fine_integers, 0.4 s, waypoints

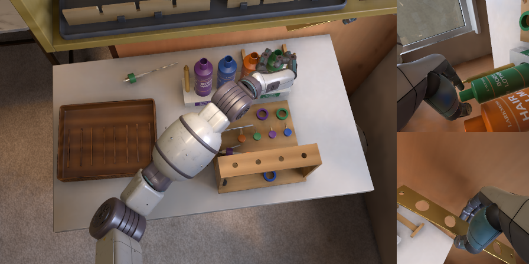R 910 -425 268, 4 1 -100, 99 14 5, 40, tips 21 28 153, 30 88 155, 6 88 154. L 820 -228 209, 92 -27 -29, 27 96 -4, 21, tips 22 -29 153, 22 -87 155, 9 -55 90. Base. Camera 263 77 1195, 33 -4 -94, -13 -99 0
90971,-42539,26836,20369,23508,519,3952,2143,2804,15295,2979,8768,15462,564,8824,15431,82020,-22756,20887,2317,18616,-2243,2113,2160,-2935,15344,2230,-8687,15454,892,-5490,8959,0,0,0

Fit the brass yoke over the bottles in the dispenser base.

90932,-42522,26999,20365,23504,521,2464,2535,6464,14093,2906,6263,14737,651,7536,15028,82013,-22759,21585,2316,18613,-2244,2022,2164,-2988,15367,2230,-8600,15441,893,-5435,9328,8,0,0
